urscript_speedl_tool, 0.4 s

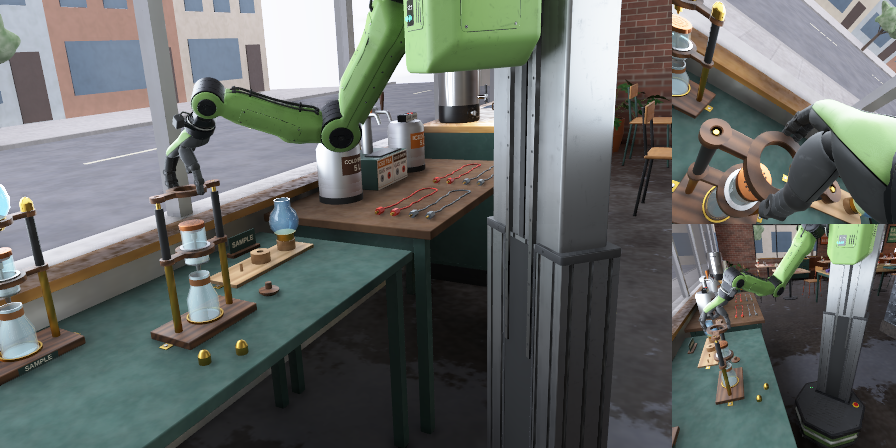R -357 256 1263, 1 100 0, -78 1 63, 82, tips 15 -1 124, 24 97 125, 6 97 125, -10 43 56. Base. Camera 595, -2 28 96, 100 7 0

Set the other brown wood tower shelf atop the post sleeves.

speedl(in_tool([-0.001, 0.000, 0.028, 0.02, 0.00, 0.00]), a=5)
rq_move(76)
set_thumb([0.000, 0.000, 0.000])
set_index([0.000, 0.000, 0.000])
set_middle([0.000, 0.000, 0.000])
set_ring([0.000, 0.000, 0.000])
set_base([0.000, 0.000, 0.000])
